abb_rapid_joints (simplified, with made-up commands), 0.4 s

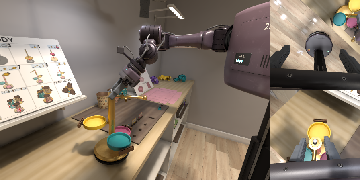R joints 86 43 -86 111 -69 -38 -37, 580 -114 269, 66 7 -74, 11 -99 0, 38. L joints 154 7 -138 79 -79 68 139, 499 117 521, 0 0 -100, 0 -100 0, 110. Torso joints 837. Base. Camera 557 398 443, -12 -95 -29, -99 12 4
T_ROB_R: MoveAbsJ [86.3,43.0,-85.9,111.2,-68.8,-38.0,-36.9], v10, fine, tool0;
T_ROB_R: g_MoveTo 38.3;
T_ROB_L: MoveAbsJ [154.3,6.6,-138.1,78.5,-79.0,68.0,139.2], v10, fine, tool0;
T_ROB_L: g_MoveTo 110.0;
Set_torso [836.8];
Set_base [0.0,0.0,0.0];

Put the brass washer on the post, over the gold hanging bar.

T_ROB_R: MoveAbsJ [87.6,44.2,-84.5,115.0,-72.8,-37.1,-33.0], v60, fine, tool0;
T_ROB_L: MoveAbsJ [154.4,6.7,-138.0,78.7,-79.0,67.9,139.3], v10, fine, tool0;
Set_base [0.0,0.2,0.0];
